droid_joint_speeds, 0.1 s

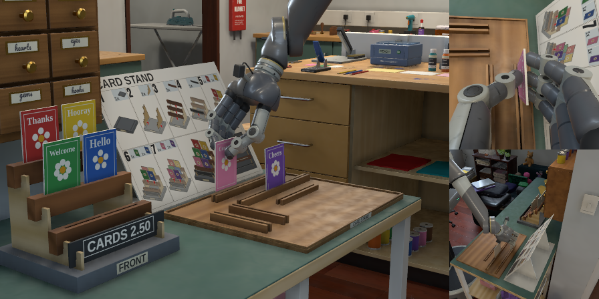R joints 39 44 7 97 29 57 -60, 629 -179 118, 33 50 -80, 91 -41 12, 0, tips 0 -13 176, 30 9 178, 0 9 178, -30 9 178. Torso joints 761. Base. Camera 173 1230 448, 30 -93 -22, -95 -31 0

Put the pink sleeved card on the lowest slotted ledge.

[-0.10, -0.28, 0.13, 0.46, 0.30, -0.35, 0.03, 1.00, 0.000, 0.000, 0.000, 0.000, 0.000, 0.000, 0.000, 0.000, 0.000, 0.000, 0.000, 0.000, -0.001, 0.000, 0.000, 0.00]
